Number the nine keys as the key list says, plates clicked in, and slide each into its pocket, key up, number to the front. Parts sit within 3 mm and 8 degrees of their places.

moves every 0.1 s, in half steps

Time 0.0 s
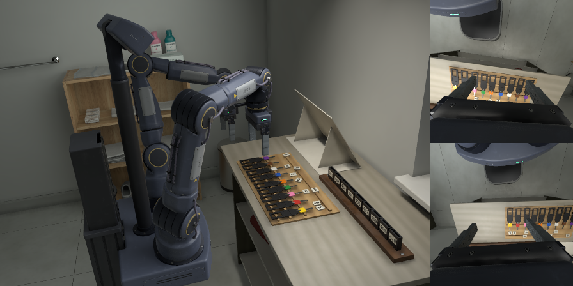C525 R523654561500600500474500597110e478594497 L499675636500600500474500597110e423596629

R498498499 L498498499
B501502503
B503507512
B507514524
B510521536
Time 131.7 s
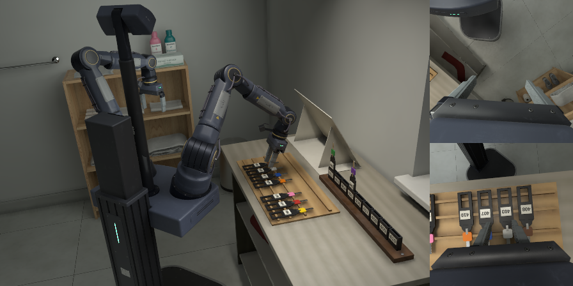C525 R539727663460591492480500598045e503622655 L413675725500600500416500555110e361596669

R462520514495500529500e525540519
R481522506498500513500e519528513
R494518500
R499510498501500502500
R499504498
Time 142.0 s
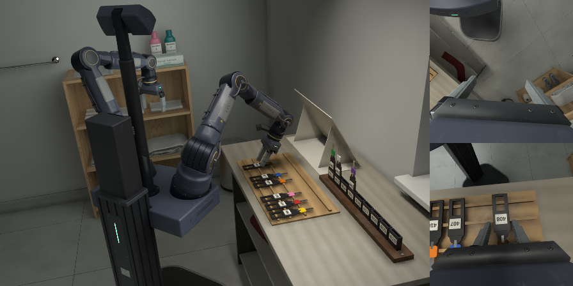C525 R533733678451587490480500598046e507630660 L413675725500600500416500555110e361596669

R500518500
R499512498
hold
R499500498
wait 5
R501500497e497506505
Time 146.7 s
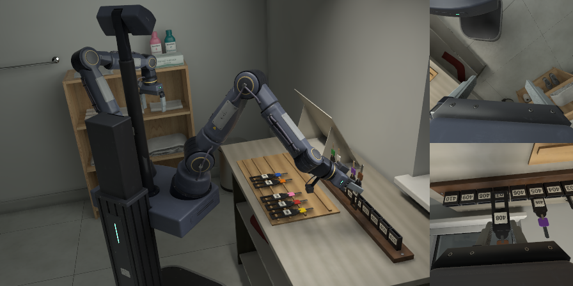C525 R607701563577561516480500598039e520609589 L413675725500600500416500555110e361597669

R550484427506500473500
R543492457503500482500
R541496483501502489500
R538500501
R527502506
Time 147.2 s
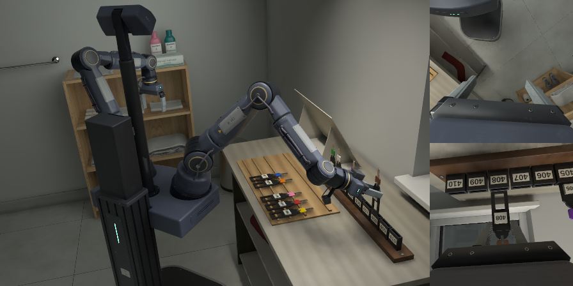C525 R621699552586548517480500598039e531618585 L413675725500600500416500555110e361597669

R516500505
hold
hold
hold
R497498499
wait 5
R496496501
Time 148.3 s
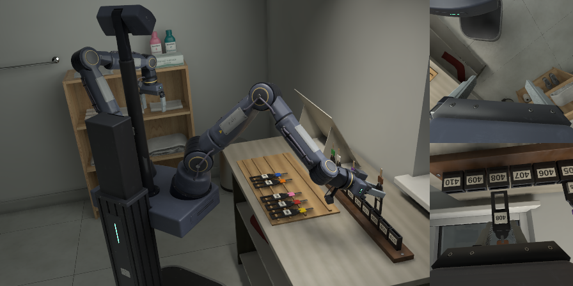C525 R622700553586549517481500598039e532620586 L413675725500600500416500555110e361597669

hold
hold
hold
R496502499
R496508499500498500500
R496516501
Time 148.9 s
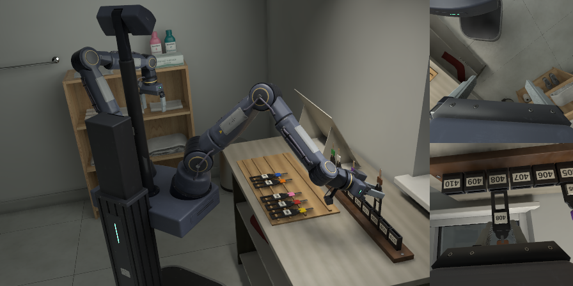C525 R622701553586549517480500598039e532620586 L413675725500600500416500555110e361597669

R496524501
R496530499
R497536499
R497538499
R496538499
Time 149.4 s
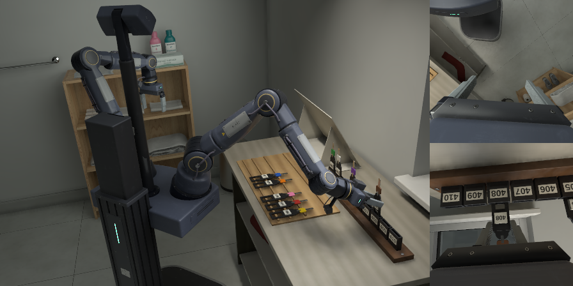C525 R621710553586549518480500598039e536625585 L413675725500600500416500555110e361597669

R496526499
R497516499
R497506499
hold
R496498499
hold
R496498499501500502510
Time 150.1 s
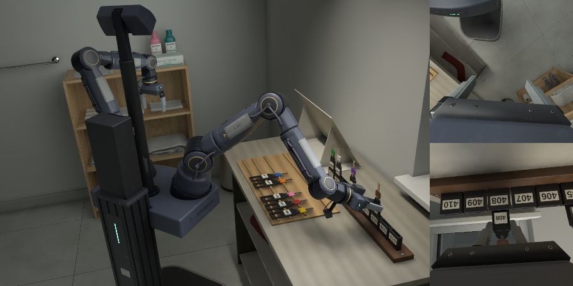C525 R621714553586548517480500598039e538628584 L413675725500600500416500555110e361597669

R496498499501500502507
hold
hold
hold
hold
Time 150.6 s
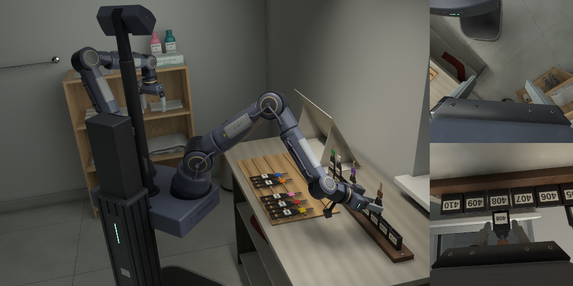C525 R621714553585549518480500598046e538628584 L413675725500600500416500555110e361597669

hold
R487494498
R469492495
R451492499497500505500
R441494506496500514500
